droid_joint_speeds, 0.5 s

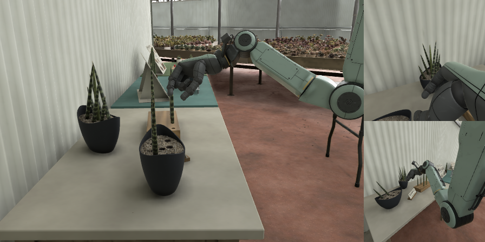R joints 17 0 121 30 -70 21, 610 -3 237, 34 59 -73, 92 -38 13, 17, tips 19 31 148, 20 81 150, 8 53 90, -14 48 80. Torso joints 765. Base. Camera 360 927 437, 24 -93 -29, -97 -24 -2

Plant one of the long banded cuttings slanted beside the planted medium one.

[0.46, 0.00, -0.07, 0.11, 0.12, 0.14, 0.86, 0.000, 0.000, 0.000, 0.000, 0.000, 0.000, 0.000, 0.000, 0.000, 0.000, 0.000, 0.000, 0.000, 0.000, 0.000, 0.000]
